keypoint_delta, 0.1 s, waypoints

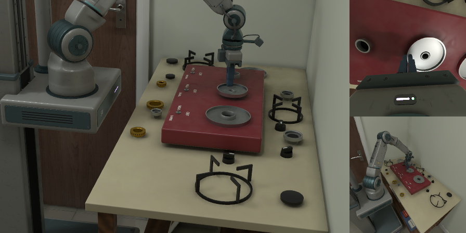R 209 719 1821, 0 100 0, 11 0 -99, 3. Base. Camera 1627, 1 42 91, 100 -3 0

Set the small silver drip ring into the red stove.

R500506500500500495498500504 B500500500
